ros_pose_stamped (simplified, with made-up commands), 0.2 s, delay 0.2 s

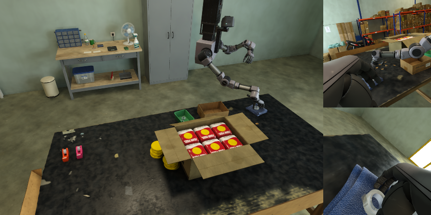R 664 -149 35, 3 5 -100, 55 83 6, 59, tips 15 10 124, 24 83 125, 5 84 125, -14 85 122, -36 84 109. L 401 239 357, -28 -44 -85, -59 78 -21, 48, tips 15 -15 124, 23 -78 125, 5 -78 125, -14 -78 122, -35 -79 110. Base. Camera 643 -2234 1340, -39 71 -59, 88 48 0
right_pose: {position: {x: 0.6637, y: -0.1491, z: 0.0353}, orientation: {x: 0.289, y: 0.957, z: 0.028, w: 0.008}}
right_gripper: {position: 0.0589}
right_thumb: {thumb_x: 0.0154, thumb_y: 0.0099, thumb_z: 0.1243}
right_index: {index_x: 0.0238, index_y: 0.0834, index_z: 0.1251}
right_middle: {middle_x: 0.0050, middle_y: 0.0842, middle_z: 0.1252}
right_ring: {ring_x: -0.0141, ring_y: 0.0846, ring_z: 0.1220}
right_little: {little_x: -0.0358, little_y: 0.0838, little_z: 0.1092}
left_pose: {position: {x: 0.4006, y: 0.2394, z: 0.3571}, orientation: {x: 0.281, y: -0.920, z: 0.178, w: 0.206}}
left_gripper: {position: 0.0475}
left_thumb: {thumb_x: 0.0148, thumb_y: -0.0155, thumb_z: 0.1241}
left_index: {index_x: 0.0233, index_y: -0.0780, index_z: 0.1250}
left_middle: {middle_x: 0.0050, middle_y: -0.0780, middle_z: 0.1250}
left_ring: {ring_x: -0.0136, ring_y: -0.0782, ring_z: 0.1221}
left_little: {little_x: -0.0348, little_y: -0.0792, little_z: 0.1098}
base: {forward: 0.0000, left: 0.0000, turn_left: 0.000}

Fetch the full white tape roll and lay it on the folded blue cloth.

right_pose: {position: {x: 0.6637, y: -0.1491, z: 0.0358}, orientation: {x: 0.289, y: 0.957, z: 0.028, w: 0.008}}
right_gripper: {position: 0.0654}
right_thumb: {thumb_x: 0.0154, thumb_y: 0.0066, thumb_z: 0.1243}
right_index: {index_x: 0.0238, index_y: 0.0876, index_z: 0.1251}
right_middle: {middle_x: 0.0050, middle_y: 0.0874, middle_z: 0.1252}
right_ring: {ring_x: -0.0142, ring_y: 0.0878, ring_z: 0.1220}
right_little: {little_x: -0.0364, little_y: 0.0876, little_z: 0.1091}
left_gripper: {position: 0.0473}
left_thumb: {thumb_x: 0.0148, thumb_y: -0.0153, thumb_z: 0.1241}
left_index: {index_x: 0.0234, index_y: -0.0781, index_z: 0.1251}
left_ring: {ring_x: -0.0137, ring_y: -0.0783, ring_z: 0.1221}
left_little: {little_x: -0.0347, little_y: -0.0793, little_z: 0.1098}
